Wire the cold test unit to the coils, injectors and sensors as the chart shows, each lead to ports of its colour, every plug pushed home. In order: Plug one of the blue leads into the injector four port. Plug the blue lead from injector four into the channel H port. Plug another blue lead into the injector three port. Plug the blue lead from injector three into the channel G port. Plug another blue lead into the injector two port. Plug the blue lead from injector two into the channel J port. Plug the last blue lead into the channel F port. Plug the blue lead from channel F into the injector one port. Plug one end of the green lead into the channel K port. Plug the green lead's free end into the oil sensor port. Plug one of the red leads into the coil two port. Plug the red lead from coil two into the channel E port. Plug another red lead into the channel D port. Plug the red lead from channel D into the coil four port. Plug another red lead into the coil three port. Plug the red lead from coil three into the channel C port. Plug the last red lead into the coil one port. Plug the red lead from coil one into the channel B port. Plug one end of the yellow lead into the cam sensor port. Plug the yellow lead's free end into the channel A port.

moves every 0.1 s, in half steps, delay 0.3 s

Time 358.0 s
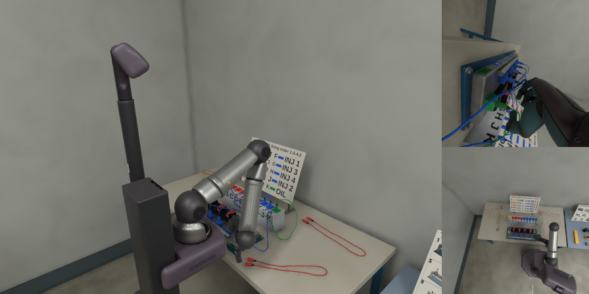C519 R516695531549540577416496555016t517525607i517568608m506544574r490540566l478539560e532592509

hold
hold
hold
R501492499499502501500t498489502i498511502
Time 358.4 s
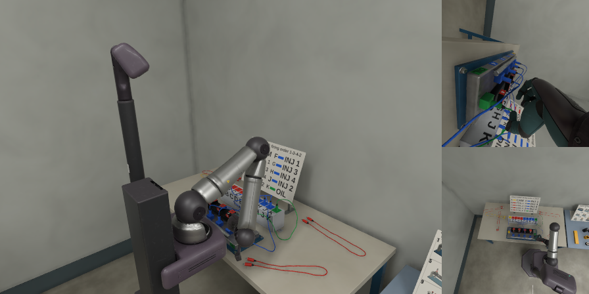C519 R516693530549540577416496555016t517525607i517568608m506544574r490540566l478539560e531591509

R501484499497504506500t498485510i498520515
R501468499494506513500t497483514
R503456500491508519500
R504444498487510526500t500495504i500501501
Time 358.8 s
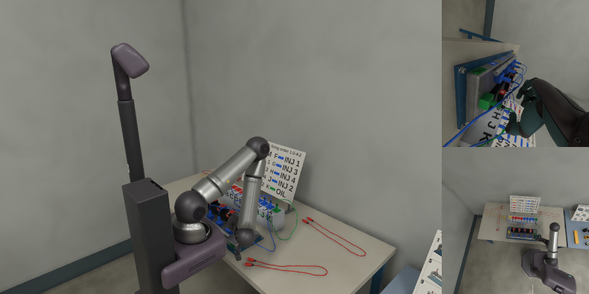C519 R516693530549541577417496556031t516516611i515580615m506544574r490540566l478539560e531589508

R508440497486512531500t499500501
R511442494485514532500t499500500
R515448492484516534500t500499500
R518456489485516535500t500499500
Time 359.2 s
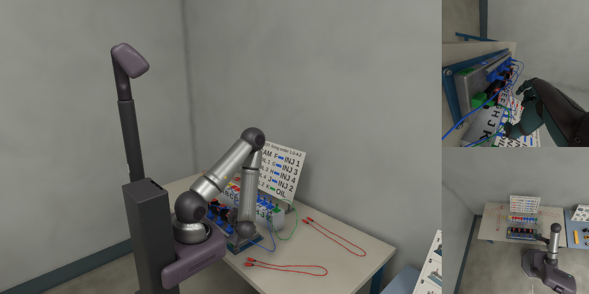C519 R517685530547551572421489560045t514506621i515588622m506544574r490540566l478539560e524576505

R523466486485516535500
R527480481485518535500
R530490478485518535500
R531502474485518535500
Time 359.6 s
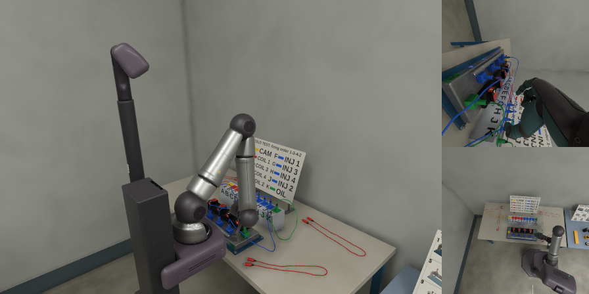C519 R520679529542566563429480568045t514506621i515588622m506544574r490540566l478539560e515562498

R532510473485520535500
R534518471486520533500
R534526468485520532500
R531532468485520532500
